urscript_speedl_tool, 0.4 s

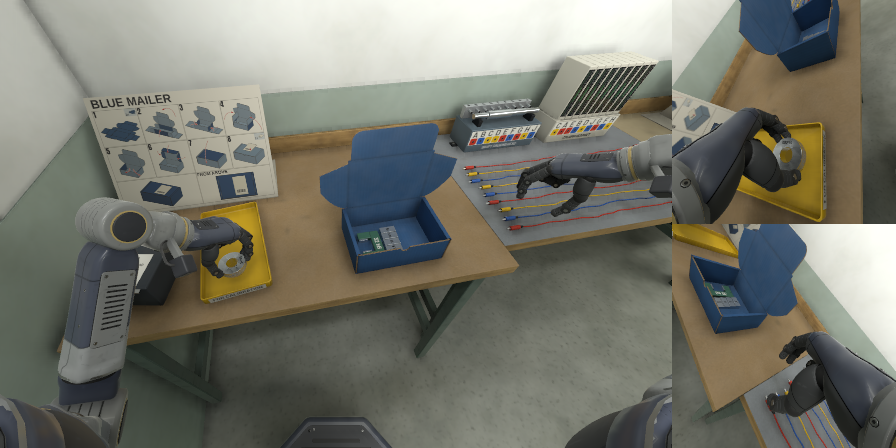R 434 402 425, -10 99 9, -72 -14 68, 57, tips 15 11 124, 24 83 125, 7 83 125, -10 40 66, -22 39 60. L -217 486 328, 0 100 0, -66 0 -76, 47, tips 15 -11 124, 24 -73 125, 7 -75 125, -10 -42 57, -22 -42 52. Base. Head 0 48. Camera 1405, 0 75 67, 100 0 0

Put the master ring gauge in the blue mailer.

speedl(in_tool([0.001, 0.001, 0.000, 0.00, 0.00, 0.00]), a=5) # right
rq_move(104) # right
set_thumb([0.000, 0.000, 0.000]) # right
set_index([0.000, 0.000, 0.000]) # right
set_middle([0.000, 0.000, 0.000]) # right
set_ring([0.000, 0.000, 0.000]) # right
set_little([0.000, 0.000, 0.000]) # right
speedl(in_tool([0.122, -0.188, -0.099, -0.01, 0.00, -0.80]), a=5) # left
rq_move(169) # left
set_thumb([0.000, 0.000, 0.000]) # left
set_index([0.000, 0.000, 0.000]) # left
set_middle([0.000, 0.000, 0.000]) # left
set_ring([0.000, 0.000, 0.000]) # left
set_little([0.000, 0.000, 0.000]) # left
set_base([0.000, 0.000, 0.000])
set_head([0.00, 0.00])
